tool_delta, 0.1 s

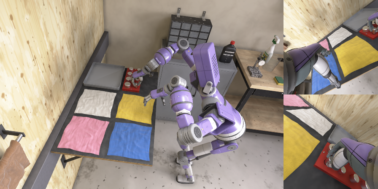R 50 1026 1195, -1 100 0, -100 -1 8, 12, tips 15 32 124, 25 58 125, 5 61 125, -10 43 56. L 163 884 864, 0 100 0, 100 0 -8, 96, tips 15 12 123, 21 -106 124, 4 -106 125, -13 -107 122. Base. Camera 1980, 6 69 72, 100 -9 0

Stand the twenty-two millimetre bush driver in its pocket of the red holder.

R500499505500500500488t503526490i496486494m500487494r500500500 L500500500 B500500500
